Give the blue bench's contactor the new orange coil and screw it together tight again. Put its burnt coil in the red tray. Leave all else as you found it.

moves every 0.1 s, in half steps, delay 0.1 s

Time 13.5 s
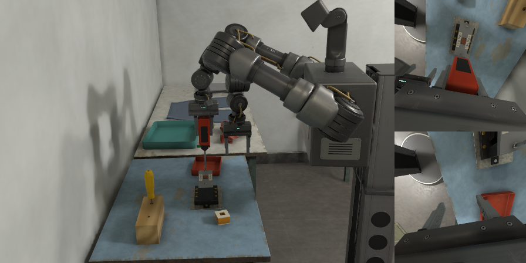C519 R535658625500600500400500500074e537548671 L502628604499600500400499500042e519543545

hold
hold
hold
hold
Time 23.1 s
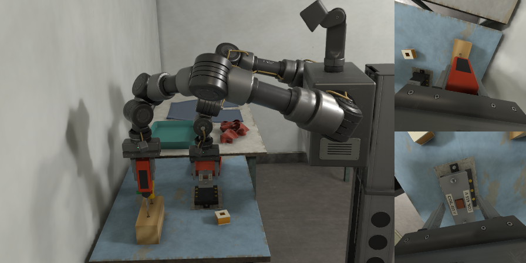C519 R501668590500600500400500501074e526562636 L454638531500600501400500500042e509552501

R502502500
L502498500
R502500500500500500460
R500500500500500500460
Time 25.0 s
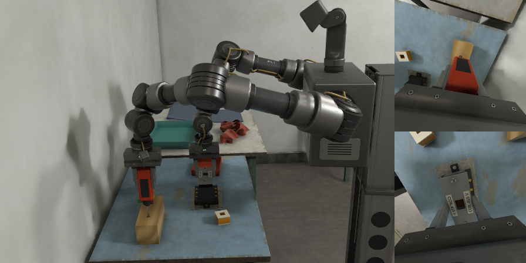C519 R501664590500600500400500500053e526561636 L454646531500600500400500500042e507558500

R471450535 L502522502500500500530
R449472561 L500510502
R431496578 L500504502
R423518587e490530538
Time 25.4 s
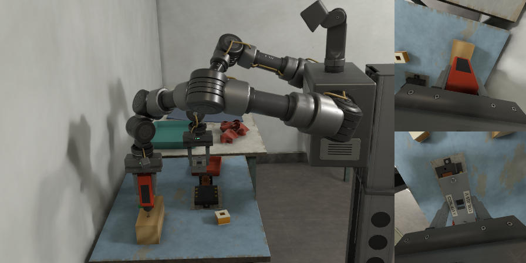C519 R494656598500600500400500500053e528555640 L455650531499600501400499500050e506561500

R423530585e486548539 L502500500
R428546580e483564531 L502488500
R436564571e481582523 L500474500
R454586552e482594511 L500448500
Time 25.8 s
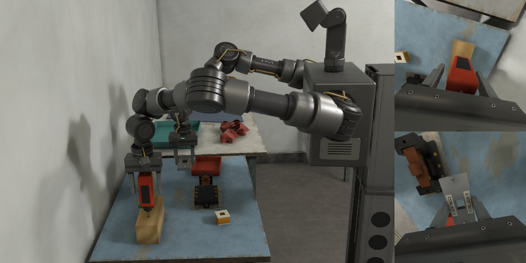C519 R480663614501600500400501500053e526563647 L455648531500600500400500500072e506561500

R471598535e485600505 L500428500
R488592516 L502414500
R497572505 L504414501
R500546498 L512430514
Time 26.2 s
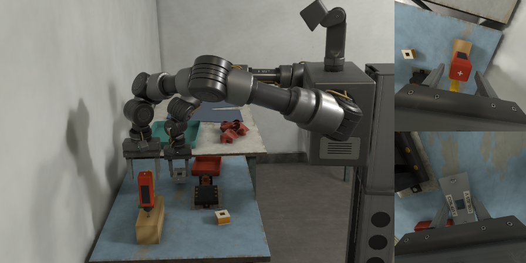C519 R474680621501600500400501501053e523581648 L455635531500600500400500500072e509553501

R502530498 L525452530500500498470
R500522498 L543492554
R500520500 L558522574
L569542586e496510511
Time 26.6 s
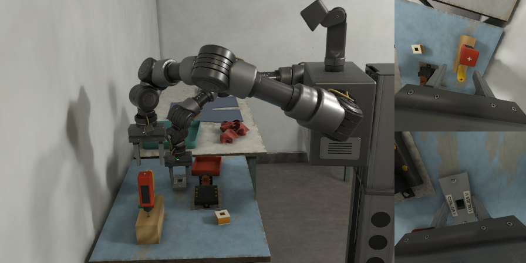C519 R474687621500600500400500500053e522587647 L460628538500600500400500500055e511547503

L569544590
R502500500 L571546588500500500500
L571546588
L569546588
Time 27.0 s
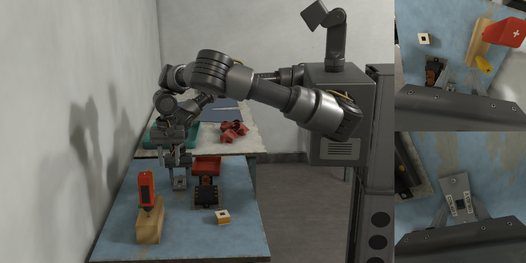C519 R474688621500600500400500500053e522588647 L474637555500600500400500500042e510550506

L569546588
L569544588e494522562
L571544588
L571544588
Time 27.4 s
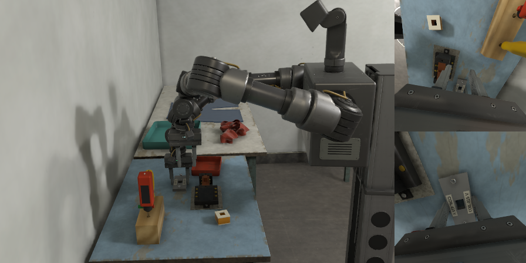C519 R474688621500600500400500500053e522588647 L487646572500600500400500500042e507555516

L569548586
L556560572
L543574554
L523572531
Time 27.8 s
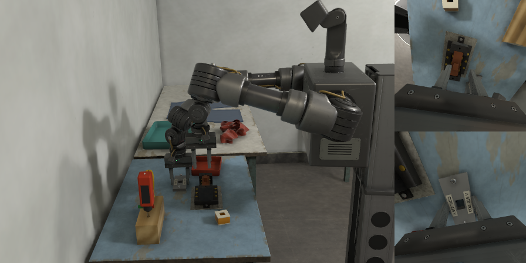C519 R474688621500600500400500500053e522588647 L500656588500600500400500500042e507562530

L510560511
L500542500
L500528498e499512506
L500516500e501502506
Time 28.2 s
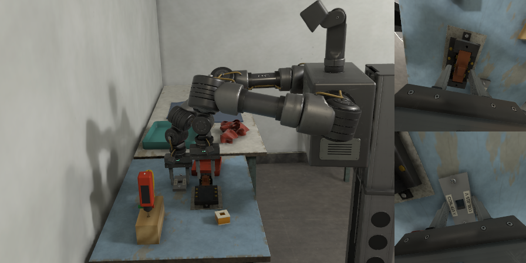C519 R474688621500600500400500500053e522588647 L502667590500600500400500500042e506571535

Le501500504
hold
L500498500500500500460
L500498500500500500460
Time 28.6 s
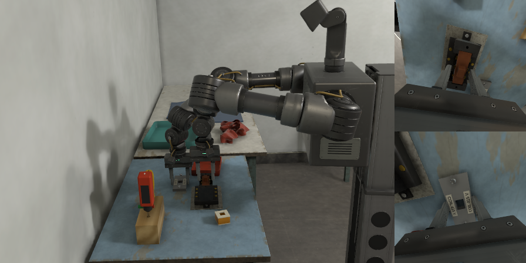C519 R474688621500600500400500500053e522588647 L502669591500600500400500500042e506572536

L500498500500500500460
L500500500500500500473
hold
hold
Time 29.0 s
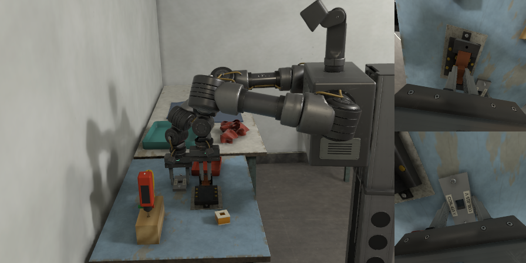C519 R474688621500600500400500500053e522588647 L502668591500600500400500500015e506571536

hold
hold
R500500500500500500515
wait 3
L502496500
